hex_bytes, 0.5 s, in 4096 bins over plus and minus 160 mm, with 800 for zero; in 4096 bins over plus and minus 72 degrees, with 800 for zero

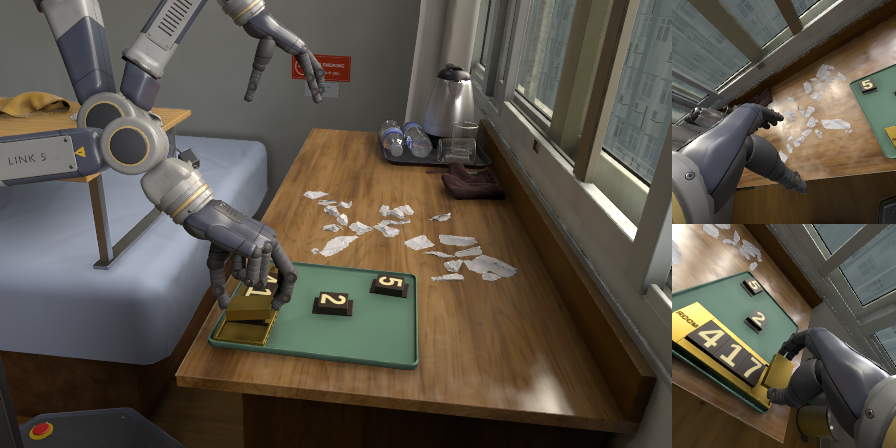R -90 380 595, 10 99 -13, 99 -11 -2, 53, tips 16 10 124, 24 78 125, 7 77 125, -10 43 56, -22 42 51. L -82 186 940, 0 100 0, -99 0 -17, 96, tips 15 12 123, 21 -106 124, 4 -106 125, -13 -107 122, -28 -104 102. Camera 439, 2 41 91, 100 -5 0

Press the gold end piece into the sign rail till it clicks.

7EF78E86F80A7E887E9A58008008008008008008008008008008008008008008007FF800800800800800000800800800800800800800800800800800800800800800
